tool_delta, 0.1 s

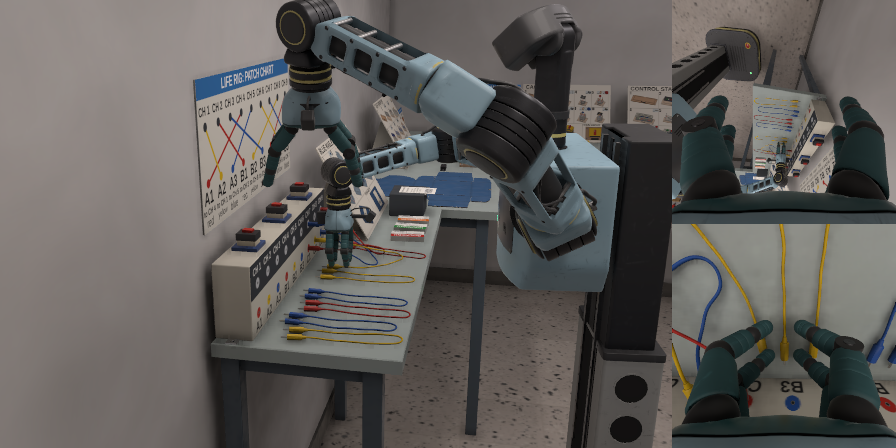R 7 598 1661, 2 100 0, -17 0 -99, 21, tips 19 -19 131, 19 18 131, -19 19 131, -19 -19 131. L -35 234 1028, 1 98 20, -100 0 4, 112, tips 19 66 131, 19 -66 131, -19 -66 131, -19 66 131. Base. Camera 638, 0 29 96, 100 1 0

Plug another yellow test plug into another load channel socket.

R493500505500499500501t500500500i500500500m500501500r500500500 L500500500 B500500500
